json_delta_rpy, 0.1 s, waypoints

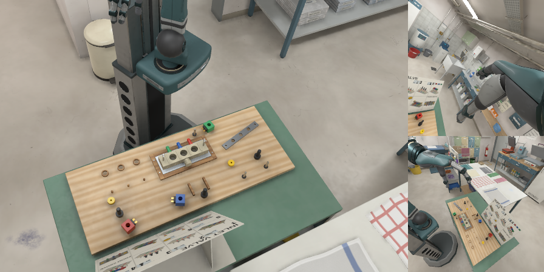R 231 -354 668, 22 -43 -88, 31 -82 48, 96, tips 15 -12 123, 21 106 124, 4 106 125. Base. Camera 769 -836 1264, -28 47 -84, 78 61 8

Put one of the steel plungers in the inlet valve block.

{"arm": {"position": {"x": 0.1, "y": 0.0, "z": 0.2}, "rotation": {"roll": 0.0, "pitch": 0.1, "yaw": -0.1}}, "base": {"forward": 0.0, "left": 0.0, "turn_left": 10.4}}
